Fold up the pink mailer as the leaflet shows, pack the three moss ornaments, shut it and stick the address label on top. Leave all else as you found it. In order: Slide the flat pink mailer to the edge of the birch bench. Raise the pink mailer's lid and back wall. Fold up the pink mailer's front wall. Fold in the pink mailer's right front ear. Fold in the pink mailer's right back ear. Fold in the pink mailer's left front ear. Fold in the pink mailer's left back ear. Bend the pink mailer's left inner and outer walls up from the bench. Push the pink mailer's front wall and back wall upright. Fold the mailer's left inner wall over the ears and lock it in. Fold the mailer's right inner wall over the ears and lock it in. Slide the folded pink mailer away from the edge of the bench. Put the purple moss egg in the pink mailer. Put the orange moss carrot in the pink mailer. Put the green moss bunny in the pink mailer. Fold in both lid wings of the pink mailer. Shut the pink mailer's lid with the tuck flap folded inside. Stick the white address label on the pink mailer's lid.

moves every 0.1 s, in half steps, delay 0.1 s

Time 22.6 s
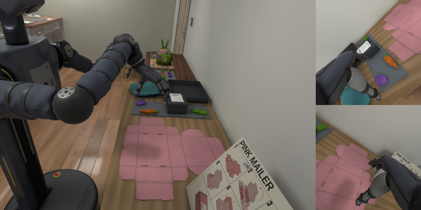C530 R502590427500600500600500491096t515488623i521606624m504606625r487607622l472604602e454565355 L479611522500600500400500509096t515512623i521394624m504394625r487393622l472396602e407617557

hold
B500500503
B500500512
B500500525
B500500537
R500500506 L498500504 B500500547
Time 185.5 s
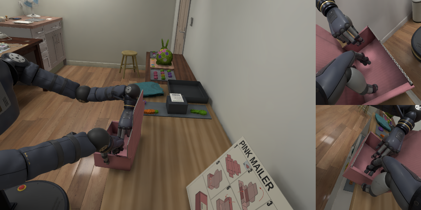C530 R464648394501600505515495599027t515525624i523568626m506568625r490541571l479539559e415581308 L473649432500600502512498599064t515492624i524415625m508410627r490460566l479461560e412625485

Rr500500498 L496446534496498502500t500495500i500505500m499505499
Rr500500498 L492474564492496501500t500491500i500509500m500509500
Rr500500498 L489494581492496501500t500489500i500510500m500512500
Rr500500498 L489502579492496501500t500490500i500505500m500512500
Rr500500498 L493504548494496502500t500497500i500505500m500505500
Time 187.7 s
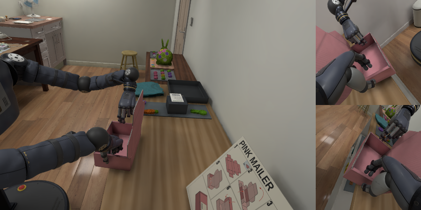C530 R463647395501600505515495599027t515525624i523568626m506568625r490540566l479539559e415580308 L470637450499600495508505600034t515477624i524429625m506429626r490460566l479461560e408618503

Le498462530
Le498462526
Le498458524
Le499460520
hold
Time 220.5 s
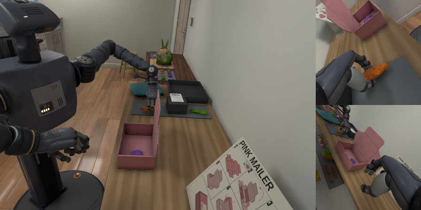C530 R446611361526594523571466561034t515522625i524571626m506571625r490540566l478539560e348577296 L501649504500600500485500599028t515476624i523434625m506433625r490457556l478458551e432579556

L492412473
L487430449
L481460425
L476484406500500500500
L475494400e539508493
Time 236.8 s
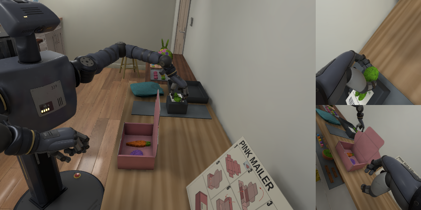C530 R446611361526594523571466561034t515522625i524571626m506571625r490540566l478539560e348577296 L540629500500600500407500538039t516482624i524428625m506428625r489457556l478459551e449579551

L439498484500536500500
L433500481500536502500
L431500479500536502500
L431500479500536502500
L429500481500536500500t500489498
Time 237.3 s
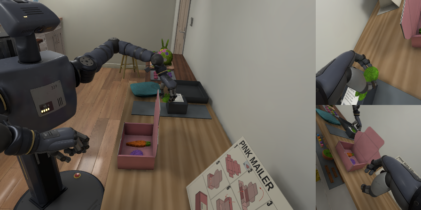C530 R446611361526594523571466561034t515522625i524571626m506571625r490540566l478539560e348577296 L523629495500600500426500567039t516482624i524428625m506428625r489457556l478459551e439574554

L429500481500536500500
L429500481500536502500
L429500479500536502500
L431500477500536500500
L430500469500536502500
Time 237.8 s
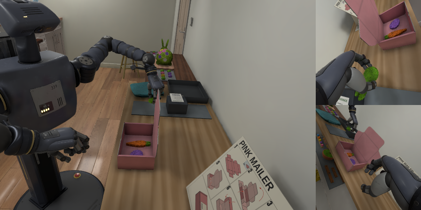C530 R446611361526594523571466561034t515522625i524571626m506571625r490540566l478539560e348577296 L503629489500600500453500588039t515482624i524428625m506428625r489457556l478459551e429573556

L431502457500534502500
L442504438500528500500
L457506421500522500500
L478506408500514502500e575520491
L495508401e595530484
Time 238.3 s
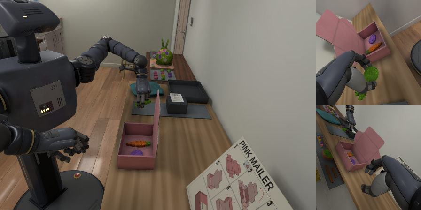C530 R446611361526594523571466561034t515522625i524571626m506571625r490540566l478539560e348577296 L487630474501600501480500598039t515482624i524428625m506428625r489457556l478459551e431574556

L501508400e606534471
L503506402e607540463
L503506402
L503506400
L503508400
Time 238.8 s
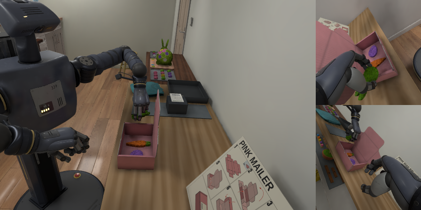C530 R446611361526594522571466561034t515522625i524571626m506571625r490540566l478539560e348576296 L486632447500600501483499599039t515482624i524428625m506428625r489457556l478459551e460585546

L503508402e592550418
L501506402e582542411
L500506408e570530410
L500504444t499489498e540516445
L499500482e511508483
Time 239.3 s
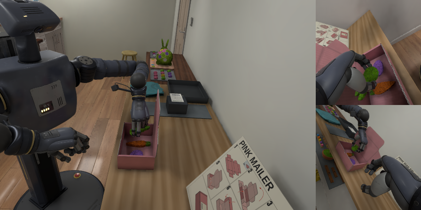C530 R446612361526594522571466561034t515522625i524571626m506571625r490540566l478539560e348576296 L487634420499600501483499598039t515482624i524428625m506428625r489457556l478459551e485598523

hold
hold
hold
hold
L500536500
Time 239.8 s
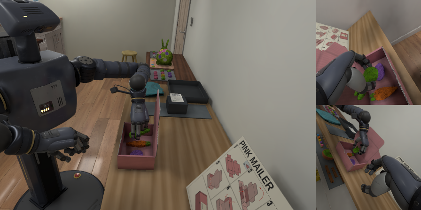C530 R446611361526594523571466561034t515522625i524571626m506571625r490540566l478539560e348576296 L487634418500600500482500598039t514482624i524428625m506428625r489457556l478459551e487599520

L500570502
L500574502
L500564500t502489499
L500550500
L500536500t501492499i500504499m500504499
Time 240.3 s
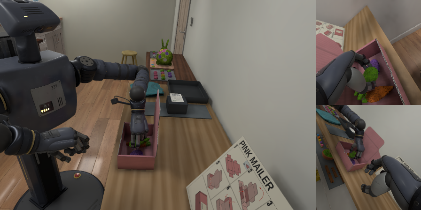C530 R446611361526594523571466561034t515522625i524571626m506571625r490540566l478539560e348576296 L487649418500600501483499598039t514482624i524428625m506428625r489457556l478459551e485604521

L500520500t500497500i500502500m500501500
Lt499501500i500499500m500499500
Lt499502500i500498500m500498500
Lt499503500i500496500m500497500
Lt500504500i500496500m500496500
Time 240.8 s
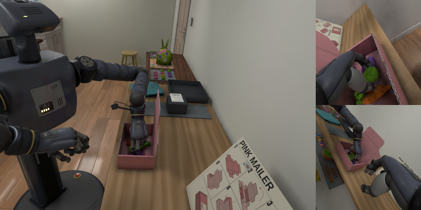C530 R446611361526594523571466561034t515522625i524571626m506571625r490540566l478539560e348576296 L487654418500600501483499598043t514484625i524427626m506427625r489457556l478459551e484606522

Lt501511500i500487500m500487500r500502504l500500503
Lt501508500r500501503l500501503
Lt501505500r500502507l501502506
Lr500501504l501501504
Ll500500503
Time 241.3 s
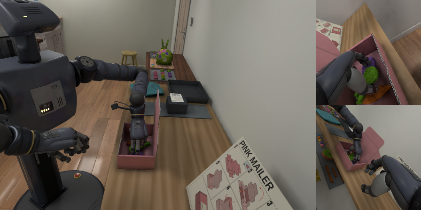C530 R446611361526594523571466561034t515522625i524571626m506571625r490540566l478539560e348576296 L487654418500600500483499598065t515494625i524414626m506414625r490459559l478460554e484606522

Lr500500502l500500502
hold
Lr500500502
Lr500500502l501500501
Lr500500502
Ll501500501
Ll500501501
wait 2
L500496500
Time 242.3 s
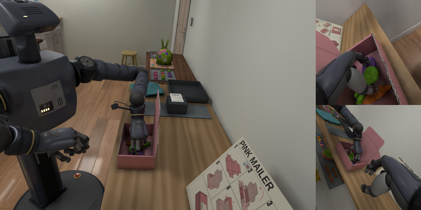C530 R446611361526594523571466561034t515522625i524571626m506571625r490540566l478539560e348576296 L487654418500600501483499598066t515494625i524413625m506413625r490460566l478461560e484606522

L500474500
L500450500
L500426500
L500410504t500497500i500504500m500504500
L499410522t500496500i500505500m500505500
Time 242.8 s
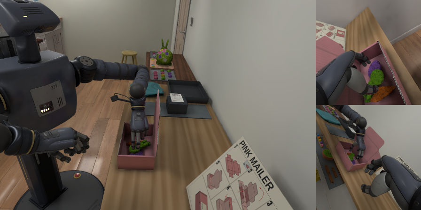C530 R446611361526594523571466561034t515522625i524571626m506571625r490540566l478539560e348576296 L487641418500600500482500598066t515494625i524413625m506413625r490460566l478461560e485603521

L497418544t500492500i500508500m500509500
L496430564t500489500i500512500m500512500
L495444570t500489500i500511500m500511500
L497468544t500491500i500505500m500505500
L499490514t500497500i500503500m500502500
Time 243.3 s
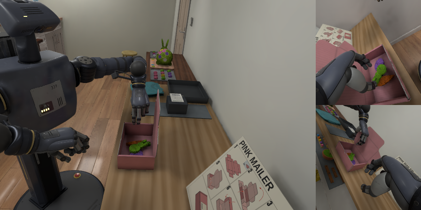C530 R446611361526594523571466561034t515522625i524571626m506571625r490540566l478539560e348576296 L486622432500600500482500598039t515481625i524428626m506428625r490460566l478461560e478592532

L502500498t500501500m500501500
L502502496500500500500t500497499i500504499m500503499r500500499l501500499
L500500500t500498500i500501500m500501500r500500501l501500500
Li500499500 B499500501
L500500502r500500501 B492500508
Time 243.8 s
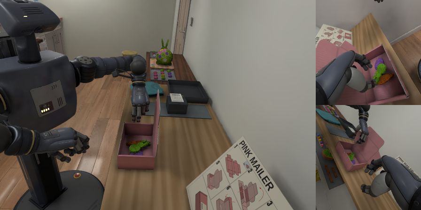C530 R446611361526594523571466561034t515522625i524571626m506571625r490540566l478539560e348576296 L486621432500600500483500598033t515477624i524430625m506430625r490460566l479461559e477592533

Li500499500 B479500523
B464499540
B453498553
R493496508 L493496508 B446497560
B443497562
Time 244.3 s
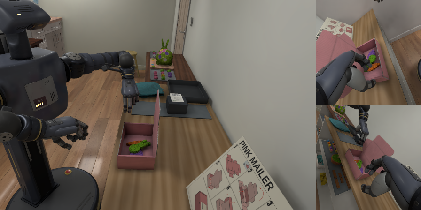C530 R440611378522594526562466570034t515522625i524571626m506571625r490540566l478539560e350576300 L470621455500600500470500595034t515477625i524429625m506429625r490460566l479461560e453592550

B445497559
R500500498 B452498552
B462498541
B475499526
B490499510
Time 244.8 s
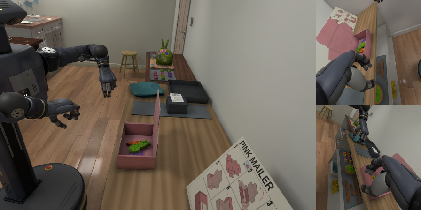C530 R425611403517594530547466581034t515522625i524571626m506571625r490540566l478539560e354576309 L439621484500600500451500587034t515477625i524429625m506429625r490460566l479461560e401591575

R504502494 L506504494
hold
hold
hold
hold
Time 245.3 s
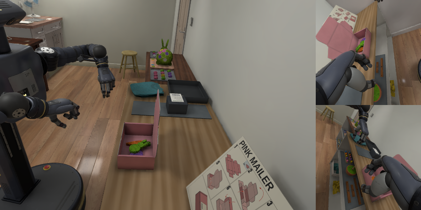C530 R425611403517594530547466582034t515522625i524571626m506571625r490540566l478539560e354576310 L439622484500600500451500587034t515477625i524429625m506429625r490460566l479461560e396592576

hold
R502502498 L502500498
hold
hold
B500500500
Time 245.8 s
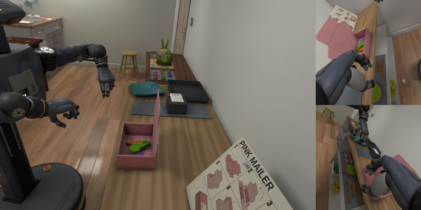C530 R425611403517594530547466582034t515522625i524571626m506571625r490540566l478539560e354576310 L439621484500600500451500587034t515477625i524429625m506429625r490460566l479461560e396592576

R502498502
R506490504504500496500
R511478509511498493500
R519468511515498491500
R527458516519498487500
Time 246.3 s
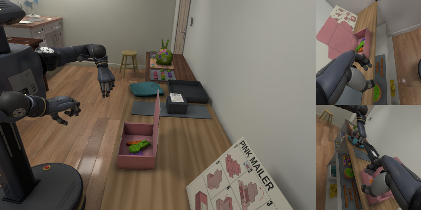C530 R427608405520592535545460580034t515522625i524571626m506571625r490540566l478539560e354577310 L439621484500600500451500587034t515477625i524429625m506429625r490460566l479461560e396592576

R533448516523500484500
R541436515525504480500e514500503
R549424509530508476500e514498503
R558412502532512474500e516500503
R565406492534518472500e516500503
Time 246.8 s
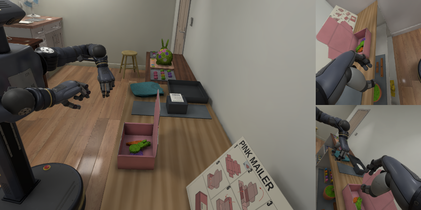C530 R439590409537575554537434566034t515523625i524571626m506571625r490540566l478539560e358577310 L439621484500600500451500587034t515477625i524429625m506429625r490460566l479461560e396592576

R571402481536524472500e518502503
R578402469536530476500e524506504
R581406453533536480500e528504506
R584414439533540484500e526506506
R585428426529546492500e530508508
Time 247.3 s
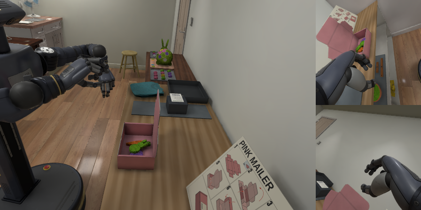C530 R461562401566545560533411530034t515523625i524571626m506571625r490540566l478539560e363577311 L439621484500600500451500587034t515477625i524429625m506429625r490460566l479461560e396592576

R582444415526550500500e526510506
R576466409524550508500e528510508
R570490408521548517500e528512508
R562514410516546527500e529512510
R551536419514540537500e529516510
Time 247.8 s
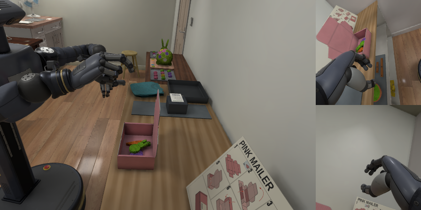C530 R484552376585541533546411492034t515523625i524571626m506571625r490540566l478539560e371579314 L439621484500600500451500587034t515477625i524429625m506429625r490460566l479461560e396592576

R539552430511532545500e527514510
R524566445507524549500e525514510
R511574463507514553500e523516510
R499578478507504553500e521514509
R489574491505496550500e519512509
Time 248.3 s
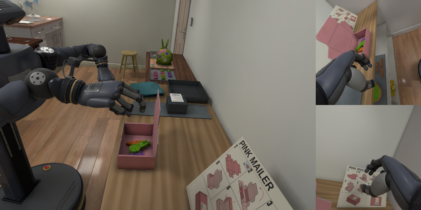C530 R491570360565574520576441473034t515523625i524571626m506571625r490540566l478539560e378583317 L439622484500600500451500587034t515477625i524429625m506429625r490460566l479461560e396592576

R480568501505490548500e519516509
R473562508507486547500e517516509
R471556514507484541500e517512509
R469548514508482535500e514512507
R471538512508482531500e512512507
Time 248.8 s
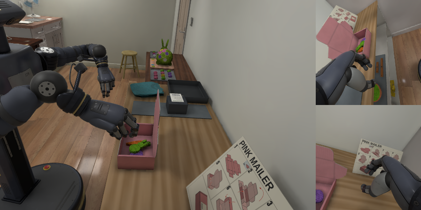C530 R483589362525592530596480481034t515523625i524571626m506571625r490540566l478539560e383587319 L439622484500600500451500587034t515477625i524429625m506429625r490460566l479461560e396592576

R475530510508484525500e512512507
R479524509507488518500e508510505
R486518505505492514500e508506505
R492506503503494508500e504502502
Re504502502
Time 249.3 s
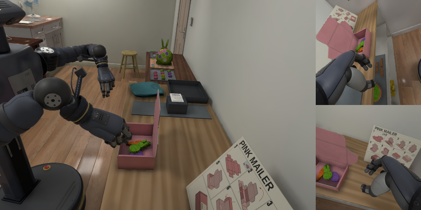C530 R476596364503593537600500493034t515523625i524571626m506571625r490540566l478539560e385590320 L439621484500600500451500587034t515477625i524429625m506429625r490460566l479461560e396592576

R500500500
hold
hold
R514500507 L524490494496486502500
R527500514 L551478487492472505500
R535502516 L563476486490468505500
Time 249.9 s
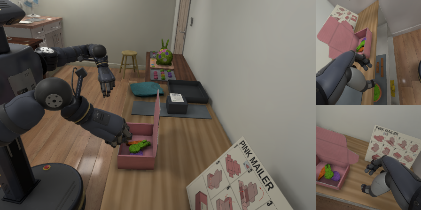C530 R477596365502593537600500493034t515523625i524571626m506571625r490540566l478539560e387591321 L441621483500600499447501585034t515477625i524429625m506429625r490460566l479461560e398592575

R535502516 L563476486490466505500
R531498516 L557474486490466505500
R531498516 L557474486490466503500
R533500516 L559476486490466503500
R533500516 L559476486490468505500
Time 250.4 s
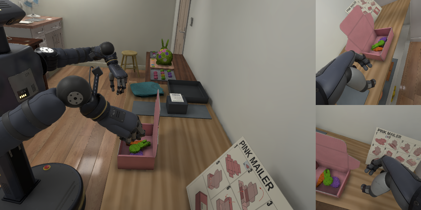C530 R486596370502593538600500493034t515523625i524571626m506571625r490540566l478539560e395590327 L458613479496599488423505564034t515477625i524429625m506429625r490460566l479461560e408594569

R533500516 L559476486490468503500
R531500516 L557476486490466503500
R531500516 L557476486490466505500e532490472
R531502516 L557476486492468505500
R531504516 L557474486492468503500
